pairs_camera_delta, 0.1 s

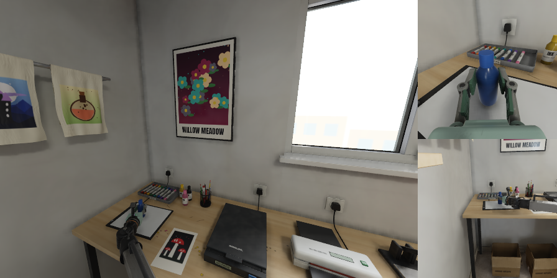R -424 426 868, -16 -13 98, 99 -3 16, 39. Base. Camera 663, 0 -98 -19

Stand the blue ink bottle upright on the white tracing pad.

position x=+0 y=+7 z=+1 grip=-10 | base forward=+0 left=+0 turn_left=+0.0
